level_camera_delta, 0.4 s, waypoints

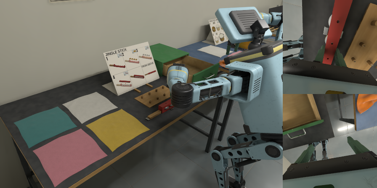R 708 519 1553, 0 100 0, 76 0 65, 110. L 231 705 1136, 0 100 0, -69 -1 73, 31. Base. Camera 749, 2 51 86, 100 -3 0

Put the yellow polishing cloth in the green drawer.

R500500500 L500499500500500500525
